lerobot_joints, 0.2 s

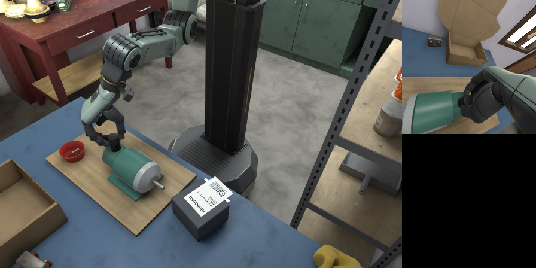R joints -20 28 82 -21 -95 52, 678 165 155, -16 13 -98, 79 -58 -20, 24, tips 20 33 148, 31 76 150, 8 77 149, -13 51 68. Torso joints 789. Base. Camera 976 764 771, -54 -47 -70, -66 75 0
{"j1.pos": -19.9, "j2.pos": 28.2, "j3.pos": 81.8, "j4.pos": -20.6, "j5.pos": -94.7, "j6.pos": 51.9, "grip.pos": 21, "thumb_x.pos": 20.0, "thumb_y.pos": 33.3, "thumb_z.pos": 148.2, "index_x.pos": 31.1, "index_y.pos": 76.3, "index_z.pos": 149.7, "middle_x.pos": 7.6, "middle_y.pos": 76.9, "middle_z.pos": 149.3, "ring_x.pos": -13.5, "ring_y.pos": 51.3, "ring_z.pos": 67.8, "t1.pos": 789.3, "forward.pos": 0.0, "left.pos": 0.0, "turn_left.pos": 0.0}

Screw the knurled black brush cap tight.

{"j1.pos": -21.5, "j2.pos": 31.5, "j3.pos": 76.3, "j4.pos": -24.8, "j5.pos": -100.7, "j6.pos": 70.7, "grip.pos": 8, "thumb_x.pos": 20.5, "thumb_y.pos": 51.2, "thumb_z.pos": 143.1, "index_x.pos": 29.8, "index_y.pos": 68.5, "index_z.pos": 147.6, "middle_x.pos": 7.3, "middle_y.pos": 68.1, "middle_z.pos": 145.9, "ring_x.pos": -13.4, "ring_y.pos": 50.4, "ring_z.pos": 68.4, "t1.pos": 789.3, "forward.pos": 0.0, "left.pos": 0.0, "turn_left.pos": 0.0}
